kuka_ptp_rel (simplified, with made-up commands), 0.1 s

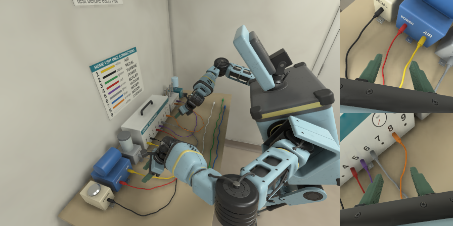R joints 135 17 -115 100 63 -73 -62, 601 -76 103, 62 -13 -77, -39 -91 -16, 56. L joints 136 62 -117 107 55 -66 -101, 602 410 104, 58 28 -77, 41 -91 -2, 56. Torso joints 400. Base. Camera 283 758 729, 35 -75 -56, -93 -37 -9

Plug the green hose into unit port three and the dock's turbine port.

R: PTP_REL {A1 1.10, A2 2.01, A3 -0.47, A4 3.16, A5 1.18, A6 -2.77, A7 3.27}
L: PTP_REL {A1 0.35, A2 -0.92, A3 0.19, A4 2.64, A5 -0.04, A6 -4.58, A7 5.80}
